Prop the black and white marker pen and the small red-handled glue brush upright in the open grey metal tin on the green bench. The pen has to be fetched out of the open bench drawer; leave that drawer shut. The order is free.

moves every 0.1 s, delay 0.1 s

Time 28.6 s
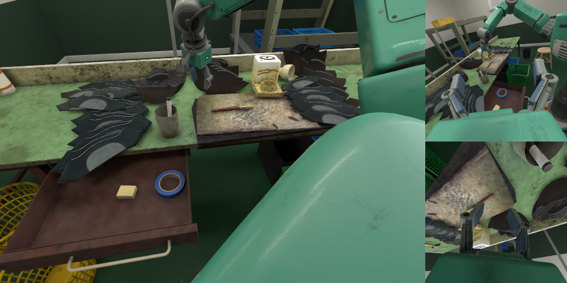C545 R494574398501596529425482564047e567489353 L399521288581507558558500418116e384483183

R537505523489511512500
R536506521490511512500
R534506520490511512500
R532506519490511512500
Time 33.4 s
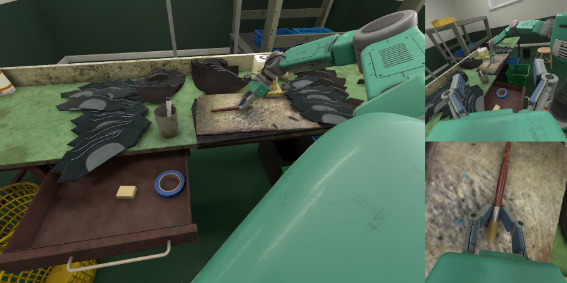C545 R533617423445583490483500599018e595533359 L398521287582507558558500418116e384483183

hold
hold
hold
R500498499
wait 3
R500490498
R501479498
R500461498502499498500
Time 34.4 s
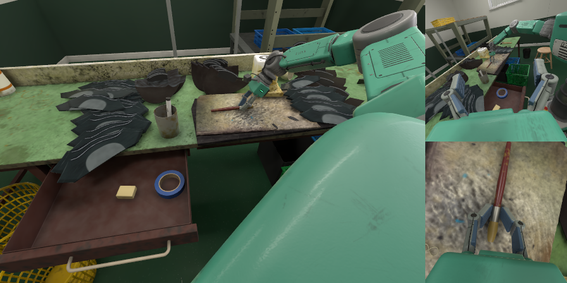C545 R533613423445583490483500599018e597532358 L399521287582507557558500418116e384483183

R500449498504497496500
R499447497508495492500e510490494
R498453497510493488500e505488495
R496457496512492487500
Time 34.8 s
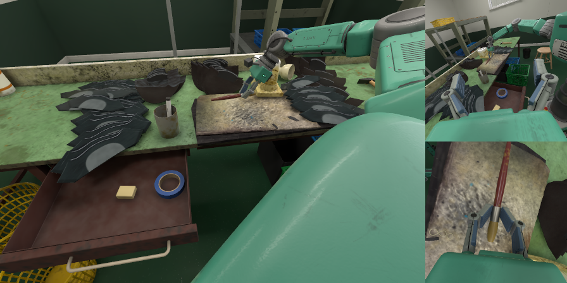C545 R532594422455589496476492597018e602529354 L398520287582507557558500418116e384483183

R493457494513491486500
R490459492513491486500
R486460490513491487500
R482463488512491487500
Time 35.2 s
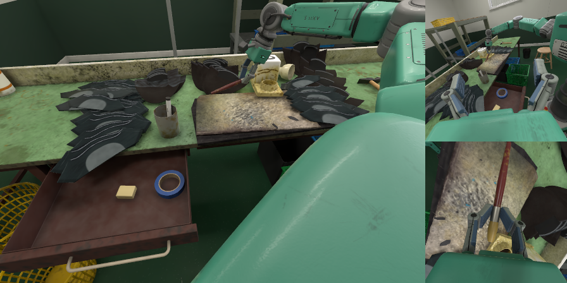C545 R528578420472596509462481590018e601521353 L398520287582507557558500418116e384483183

R479465486512492487500
R476468484512492487500
R474472483512491487500
R472475482513491487500
